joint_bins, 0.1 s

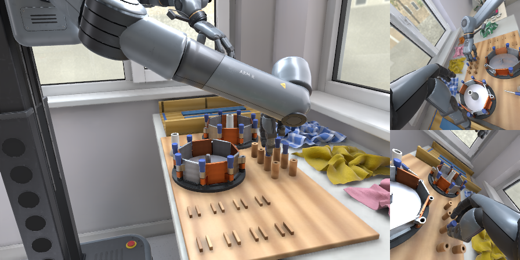R joints 30 56 -45 55 -63 60 86, 563 -324 85, 1 4 -100, 33 94 4, 21, tips 17 28 124, 25 66 125, 6 66 125, -13 40 67. L joints 76 55 -76 105 -106 47 -158, 499 -30 274, 1 -1 -100, -65 76 -1, 96, tips 17 13 122, 29 -106 123, 6 -107 125, -18 -107 121. Torso joints 757. Base. Camera 236 -916 368, 20 92 -34, 97 -23 -4

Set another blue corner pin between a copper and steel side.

128 128 128 128 128 128 128 58 128 128 128 128 128 128 128 128 128 128 128 128 128 128 128 128 128 128 128 255 128 128 128 128 128 128 128 128 128 128 128 128 128 128 128 128
